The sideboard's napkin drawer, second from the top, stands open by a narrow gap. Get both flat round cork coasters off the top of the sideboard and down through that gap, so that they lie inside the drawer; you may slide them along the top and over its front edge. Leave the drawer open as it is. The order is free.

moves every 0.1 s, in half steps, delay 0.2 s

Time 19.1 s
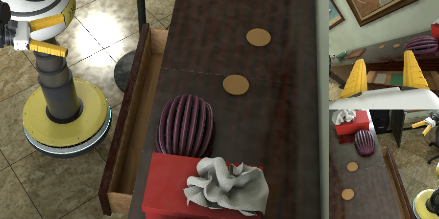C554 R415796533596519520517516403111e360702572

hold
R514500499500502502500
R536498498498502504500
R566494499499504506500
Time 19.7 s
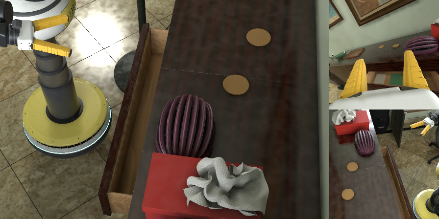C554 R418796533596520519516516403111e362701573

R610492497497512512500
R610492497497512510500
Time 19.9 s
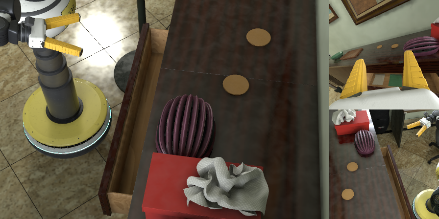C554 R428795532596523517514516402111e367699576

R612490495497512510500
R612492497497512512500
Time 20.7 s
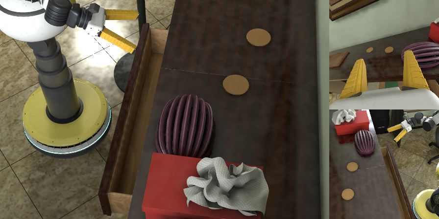C554 R477792531591541503497513401111e385692592

R612490497495512511500
R614490495497512510500
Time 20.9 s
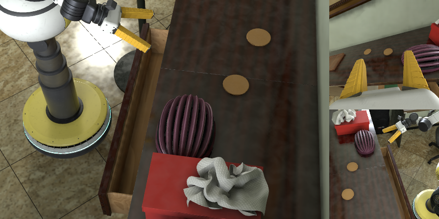C554 R489791530589545499493512401111e388692594

R612492495497512510500
R610492495497510510500
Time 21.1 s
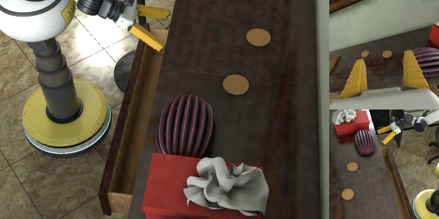C554 R501790530587549495489510401111e392692596

R610490497497510510500
R612490495497512510500
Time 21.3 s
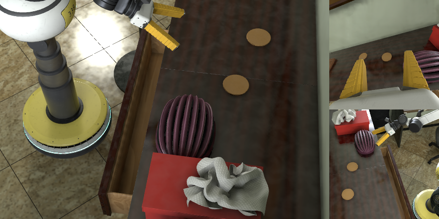C554 R512789530585553492485509401111e396693597

R612490495495512511500
R614490497495510513500
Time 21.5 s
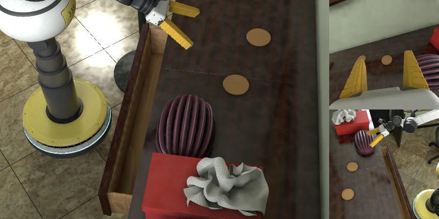C554 R523788529582556489482507402111e401695597

R612492497497510510500
R604492496497510510500
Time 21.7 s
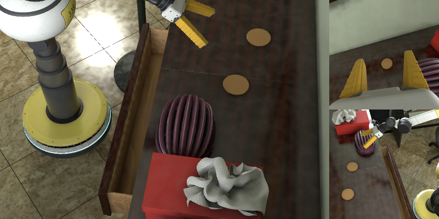C554 R535787529579559485478505403111e407698597

R594492495497510508500
R576494496497508506500
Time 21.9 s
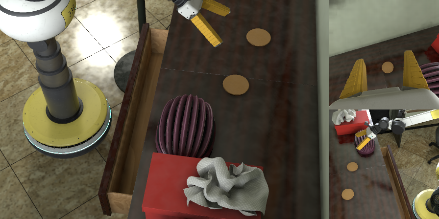C554 R547786529576563483475503403111e413701596

R554496499498506504500
R532496497
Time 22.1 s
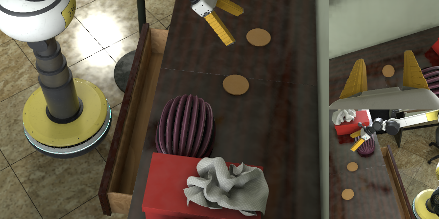C554 R556786528573565480472501404111e419706596

R516498498
hold
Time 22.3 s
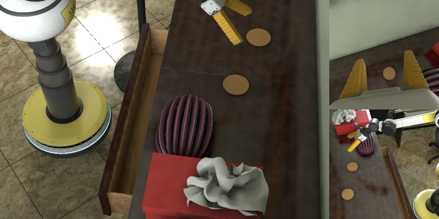C554 R561785528571567478471501404111e423709595

hold
hold
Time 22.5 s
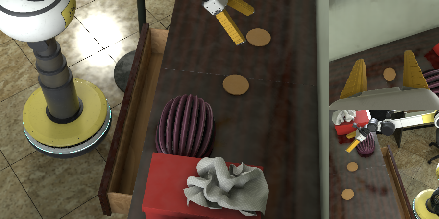C554 R562785528571567478470501405111e424710595

R500502498
R500510500e500508500
R500518500e500518500
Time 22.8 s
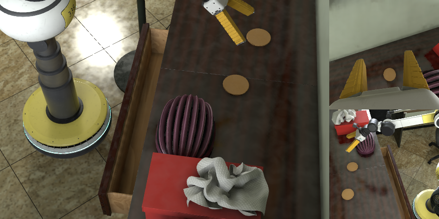C554 R562785528572566478470501405111e424710595

R500528500e498530502
R500536500e498538500
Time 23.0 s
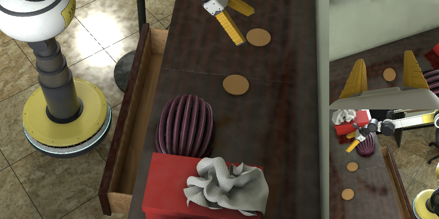C554 R562786528572566478470501405111e424710595

R500546500e500544500
R500552500e502546500
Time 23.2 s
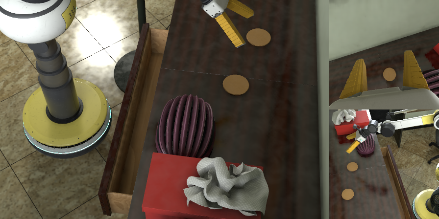C554 R562789528572566478470501405111e424713595

R500552500e502546500
R500548500e500544500
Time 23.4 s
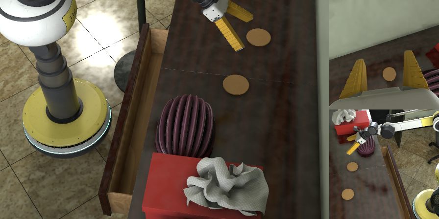C554 R562793528572566478470501405111e424718595

R500542500e500542500
R500542500e500542500
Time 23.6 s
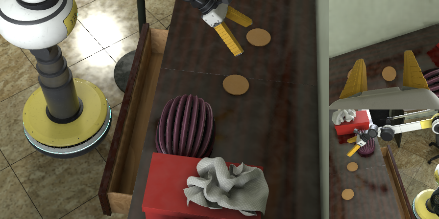C554 R562799528572566478470501405111e425723595

R500540500e500542500
R500542500e500542500
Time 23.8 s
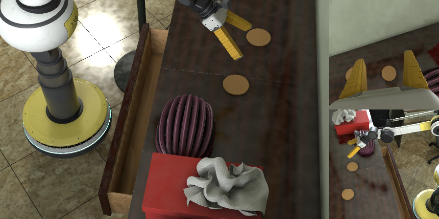C554 R562804528572566478470501405111e425727595

R500542500e500542500
R500540500e500540500
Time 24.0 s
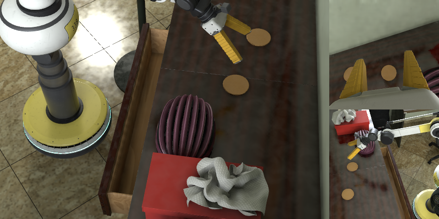C554 R562807528572566478470501405111e425731595

R500540500e500540502
R500538500e500540502
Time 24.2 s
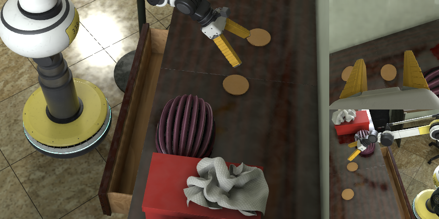C554 R562811528572566478470501405111e425736595

R500540500e500542502
R500544500e500544500
